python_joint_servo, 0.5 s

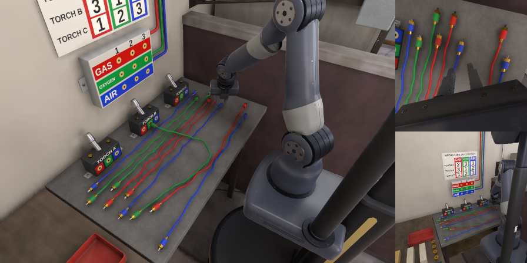R joints 25 30 105 -23 30 53, 442 -223 80, 19 -30 -94, -85 -52 0, 28. Torso joints 462. Base. Camera 88 620 748, 35 -63 -69, -86 -51 3
arm.servo_j([0.430, 0.524, 1.826, -0.400, 0.522, 0.917])
arm.gripper.move(0.028)
torso.move(0.462)
base.move(0.000, 0.000, 0.000)

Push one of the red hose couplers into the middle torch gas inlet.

arm.servo_j([0.672, 0.581, 1.787, -0.481, 0.566, 1.158])
